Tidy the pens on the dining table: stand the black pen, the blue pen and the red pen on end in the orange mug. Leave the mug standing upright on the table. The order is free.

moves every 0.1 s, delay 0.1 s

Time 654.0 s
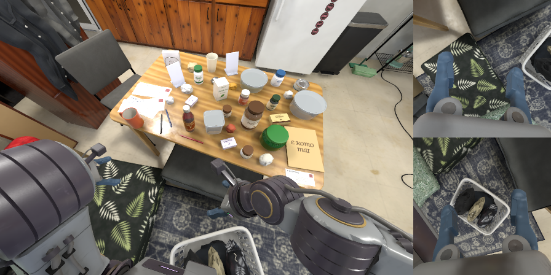C562 R512603258459591505549517586072e585540223 L425617280521593531554515417072e460536255

hold
B500502500
B501509500
B502519500
B502529500
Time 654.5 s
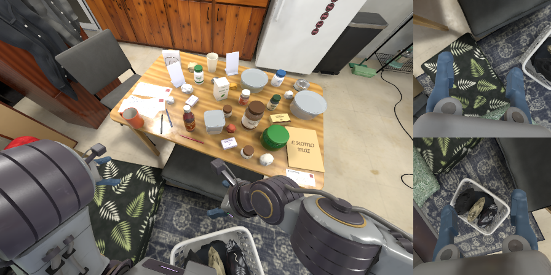C562 R504603259459591505549517586072e579541223 L418617281521593531554515417072e454536255

B503538500
B504546500
B505553500
B505559501
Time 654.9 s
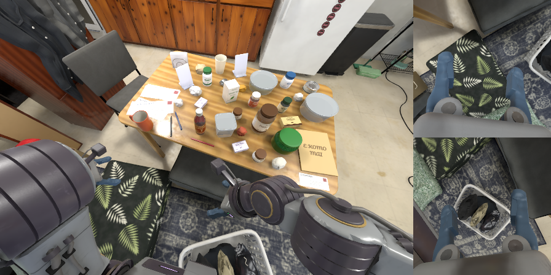C563 R503602258459591505550517585072e576540222 L416616281521593531553515417072e451535255

B505564501
B506568500
B506571500
B506573500
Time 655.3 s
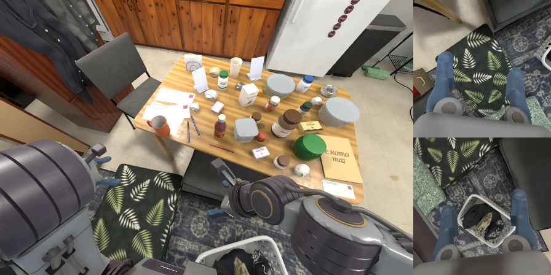C562 R501602260459591506550517585072e578540222 L415616283521593531553515417072e453535255

B506573500
B506571500
B506569501
B506565501
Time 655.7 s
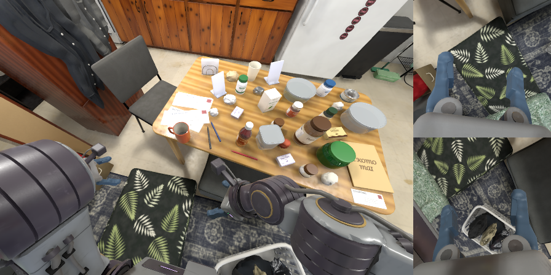C563 R502603259459591505550517585072e575541223 L415617281521593531553515417072e450536255

B505560500
B504554500
B504547500
B504539500
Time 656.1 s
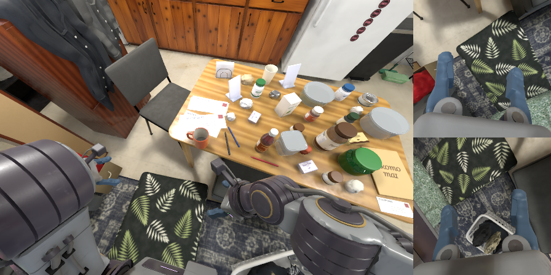C562 R498605260459591505550517585072e571543224 L411619282521593531553515417072e447538256

B503530500
B502521500
B501511500
hold
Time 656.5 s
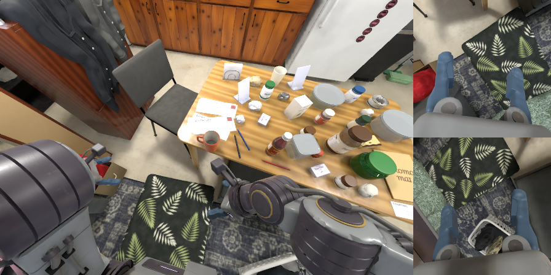C562 R507601263459591505549517586072e581539228 L420615285521593531554515417072e456534259

hold
hold
hold
hold
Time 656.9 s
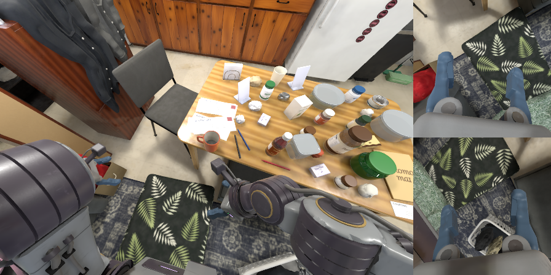C562 R508601262459591505549517586072e581539227 L421615284521593531554515417072e456534259

R503505507501503499500
R508512515503506498500
R515524529506513497500
R521534540508518497500
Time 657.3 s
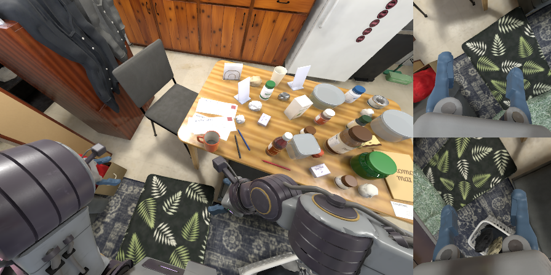C562 R511606268462592512556513582072e581539229 L421615284521593531554515417072e456534259

R527541549511523497500
R531545553512525498464
R532547555514526499500
R533548556515526500500
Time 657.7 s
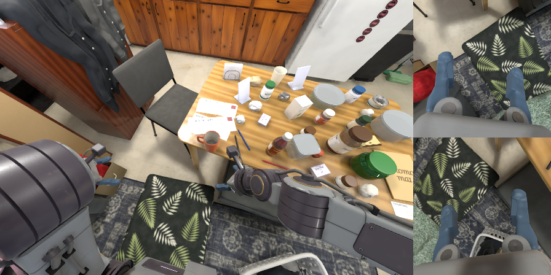C562 R520621286470589534577502564067e580545236 L421615284521593531554515417072e456534259

R532548556516526501500
R533547556516526503500
R532547556517525504500
R532546555517525506500
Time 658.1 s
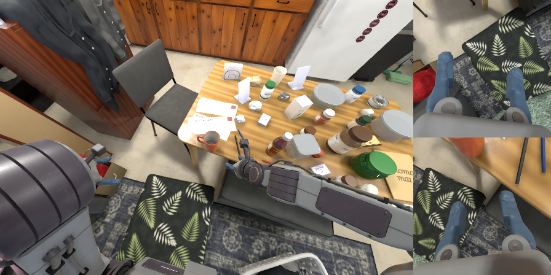C562 R531637306480580556592496538036e581556245 L421615284521593531554515417072e456534259

R531545554517523507500
R530542550517521507500
R525534540514516506500
R519524528511512504500
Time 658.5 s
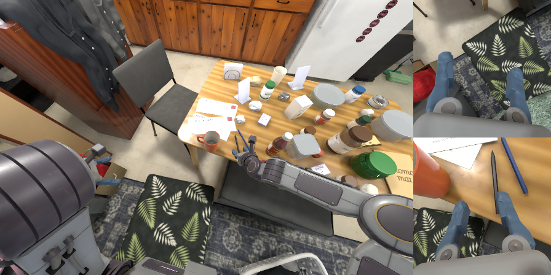C562 R539650320488569571598498518036e581571252 L421615284521593531554515417072e456534259

R511513516507507503500
R505506507
hold
hold
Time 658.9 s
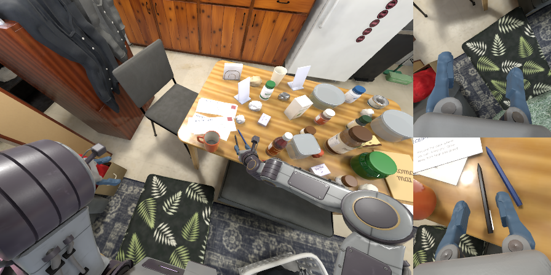C562 R542653324491565576599500512036e581576253 L421615284521593531554515417072e456534259

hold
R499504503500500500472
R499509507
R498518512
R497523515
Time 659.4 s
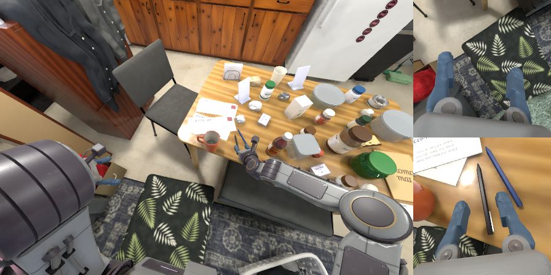C562 R541656326491565576599500512026e580578254 L421615284521593531554515417072e456534259

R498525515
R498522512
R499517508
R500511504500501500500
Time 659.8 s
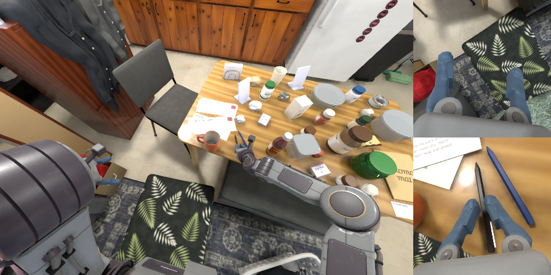C562 R541663331491565576599500512006e576585257 L421615284521593531554515417072e456534259

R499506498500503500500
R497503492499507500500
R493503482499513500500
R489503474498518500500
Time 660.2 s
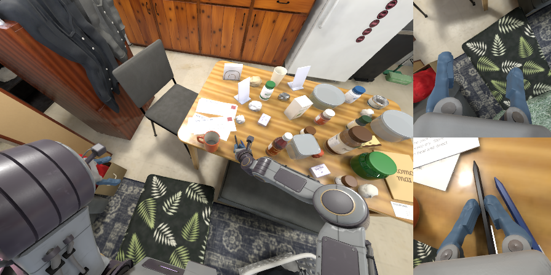C562 R540664329496565576600500505007e575586257 L421615284521593531554515417072e456534259

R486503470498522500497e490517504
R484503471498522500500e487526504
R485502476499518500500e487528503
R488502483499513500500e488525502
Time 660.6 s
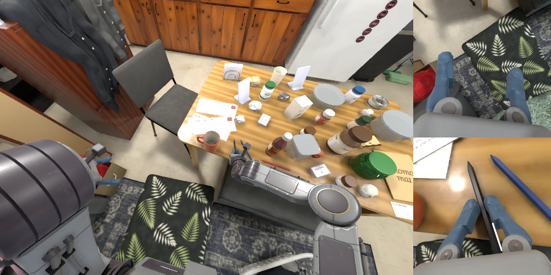C562 R536664321513565575599500483006e571592258 L421615284521593531554515417072e456534259

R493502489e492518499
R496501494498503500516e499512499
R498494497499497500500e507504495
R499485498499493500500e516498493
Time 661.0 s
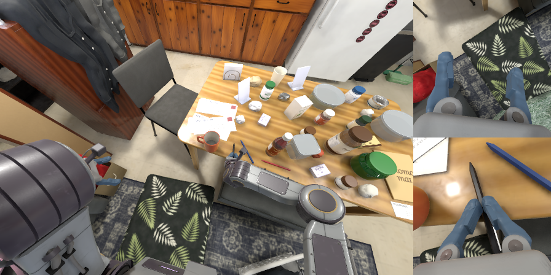C562 R534663318519566573597500475002e571596258 L421615284521593531554515417072e456534258

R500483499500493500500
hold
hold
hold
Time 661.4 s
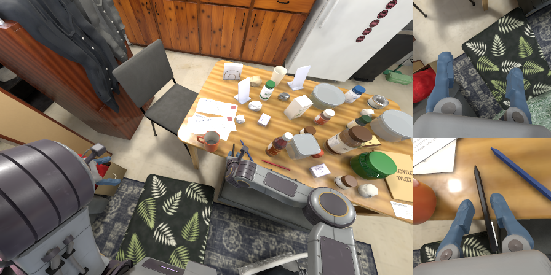C562 R534659318514566574598500482022e575595257 L421615284521593531554515417072e456534259

hold
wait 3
R499502496
R499504491499499500500
R497508482
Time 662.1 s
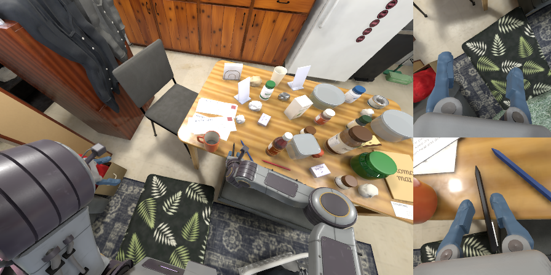C562 R533660316514566574598500482022e575595256 L421615284521593531554515417072e456534259

R496512476498498500500e507514494
R496515476498498500500e508519492
R497516480
R499513488
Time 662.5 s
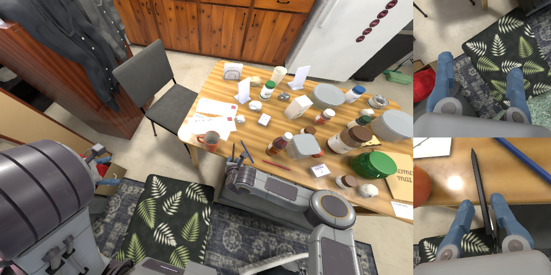C562 R532663310512568573599500484022e577600254 L421615284521593531554515417072e456534259

R499510494499500500478
hold
hold
hold
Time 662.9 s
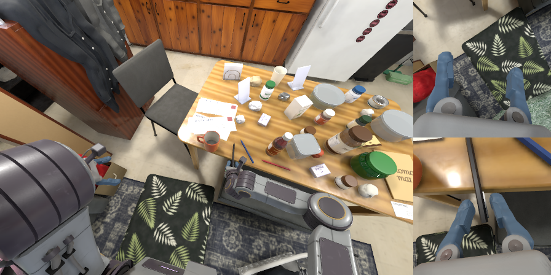C562 R532666307512568572599499484015e577602254 L421615284521593531554515417072e456534259

hold
hold
hold
hold
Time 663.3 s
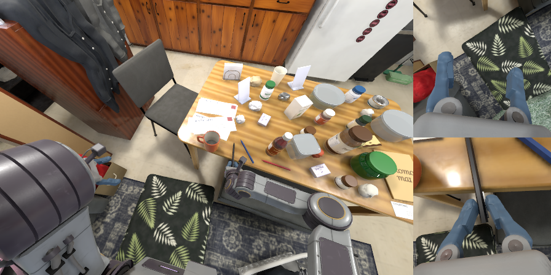C562 R532666307512568572599499484010e577602254 L421615284521593531554515417072e456534259

R500496500500496498500
R500490501499492494500
R500480506497485488500
R500471513496479482500
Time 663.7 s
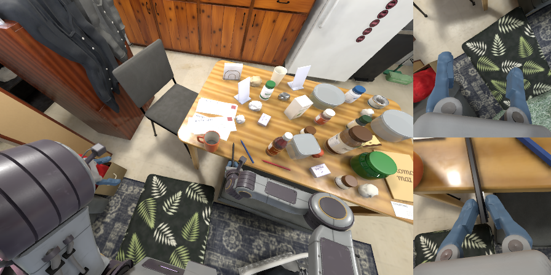C562 R532665307511568572599496489010e578599254 L421615284521593531554515417072e456534259

R499463521495474477500
R499459527495470473500
R498458530495468472500
R497458530495467472500
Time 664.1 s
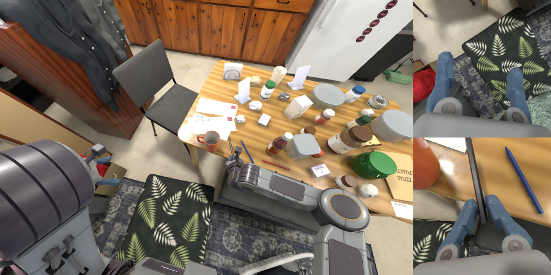C562 R532651316507570571591466525010e576586257 L421615284521593531554515417072e456534259

R496459529496467473500
R495461527496467473500
R494463525497467473500
R493465522498466472500
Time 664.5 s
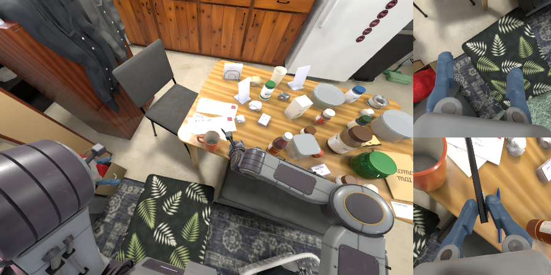C562 R530637325502572569559443557010e572574257 L421615284521593531554515417072e456534259

R492467520498466472500
R492469518499466473500
R491471516499466473500
R490473514500466473500
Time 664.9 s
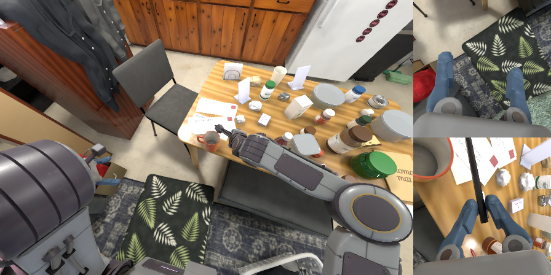C562 R528628331499573569519433572010e567565256 L421615284521593531554515417072e456534259

R489475512500465473500
R488477510500465473500
R488479508501465474500
R487481506502466474500
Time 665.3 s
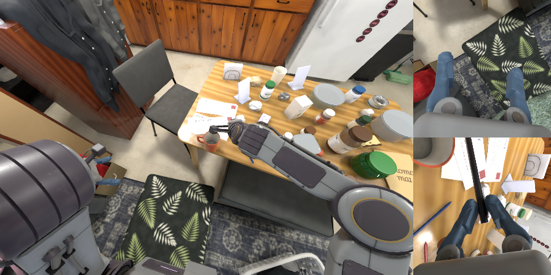C562 R523619335493574567462436567010e561558255 L421615284521593531554515417072e456534259

R486483503502466474500
R486485501503466474500
R485487499503465474500
R484489497503465474500
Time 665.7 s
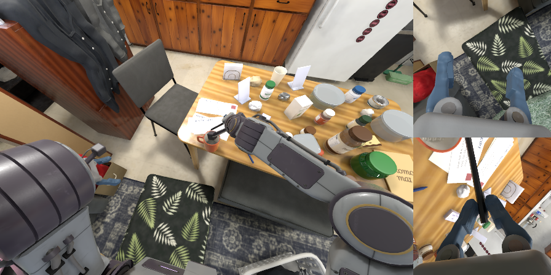C562 R518613336489574566422453541010e556553253 L421615284521593531554515417072e456534259

R483491495504466475500
R484493494504468477500e490490495
R487495495504474482500e494493496
R491496496503482487500e496496498
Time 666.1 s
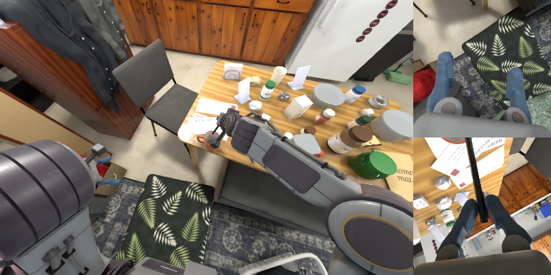C562 R513610334485575565403476505010e552549251 L421615284521593531554515417072e456534259

R495498498501490492500
hold
hold
R500500500
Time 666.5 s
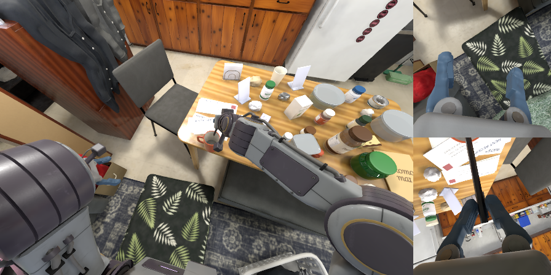C562 R512610334485575564402483496010e551549251 L421615284521593531554515417072e456534259

hold
hold
R500506500
R500515500501500500500
R500529500
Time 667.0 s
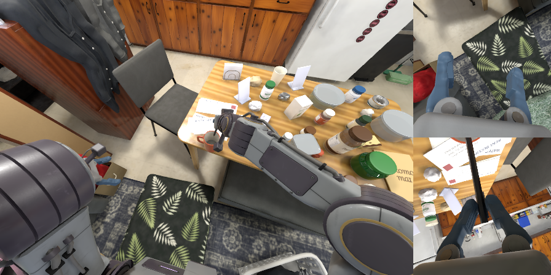C562 R512613334485575564402483497010e551549252 L421615284521593531554515417072e456534259

R500541500501499501500
R500549500
R500550500
R500543499
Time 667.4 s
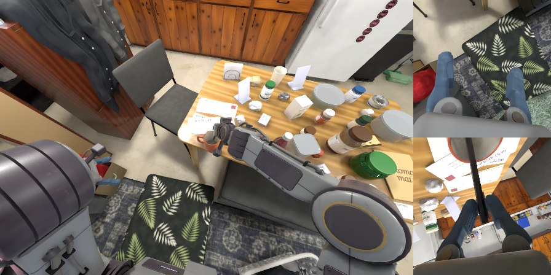C562 R512627334484575565402482496010e552557256 L421615284521593531554515417072e456534259

R499534499
R500522499
R500513500500500500517
R500506500
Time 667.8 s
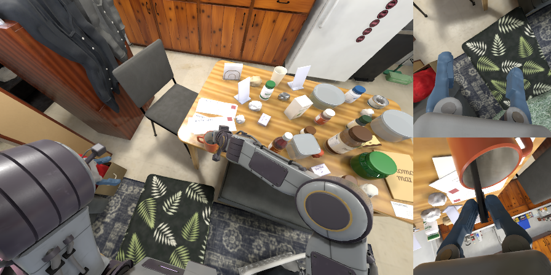C562 R512636334483575565402482495010e551562258 L421615284521593531554515417072e456534259

hold
R500501500
hold
hold
